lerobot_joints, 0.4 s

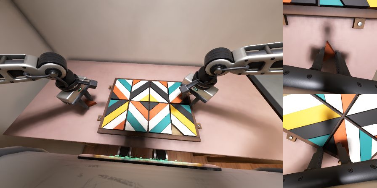R joints 106 50 -121 125 -92 69 -62, 353 -192 41, 1 0 -100, 72 70 1, 37. L joints 101 72 -119 131 -99 74 -43, 318 275 28, 0 0 -100, -98 19 0, 29. Torso joints 353. Base. Head 4 55. Camera 112 5 415, 57 4 -82, 7 -100 0
{"right_j1.pos": 106.3, "right_j2.pos": 50.4, "right_j3.pos": -121.2, "right_j4.pos": 124.5, "right_j5.pos": -92.1, "right_j6.pos": 68.8, "right_j7.pos": -62.4, "right_grip.pos": 34, "left_j1.pos": 101.2, "left_j2.pos": 72.4, "left_j3.pos": -118.6, "left_j4.pos": 130.5, "left_j5.pos": -99.2, "left_j6.pos": 74.2, "left_j7.pos": -42.7, "left_grip.pos": 27, "t1.pos": 353.0, "forward.pos": 0.0, "left.pos": 0.0, "turn_left.pos": 0.0, "pan.pos": 4.0, "tilt.pos": 54.9}

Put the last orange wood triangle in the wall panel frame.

{"right_j1.pos": 107.0, "right_j2.pos": 50.6, "right_j3.pos": -120.8, "right_j4.pos": 124.8, "right_j5.pos": -91.4, "right_j6.pos": 69.6, "right_j7.pos": -62.5, "right_grip.pos": 34, "left_j1.pos": 101.8, "left_j2.pos": 72.6, "left_j3.pos": -118.2, "left_j4.pos": 130.8, "left_j5.pos": -98.6, "left_j6.pos": 74.9, "left_j7.pos": -42.8, "left_grip.pos": 0, "t1.pos": 353.2, "forward.pos": 0.0, "left.pos": 0.1, "turn_left.pos": 0.0, "pan.pos": 4.0, "tilt.pos": 54.9}
